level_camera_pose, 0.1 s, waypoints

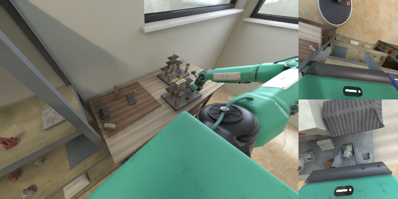R 349 587 604, -13 97 21, 84 0 54, 37. L -384 256 -64, 0 100 0, -75 0 -66, 110. Base. Head -41 48. Camera 1478, 0 75 67, 100 0 0
R587647401487597521584500554037 L404564234500600500425500434110 B500500500 E500500

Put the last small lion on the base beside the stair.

R587647401487597520584500554033 E501500
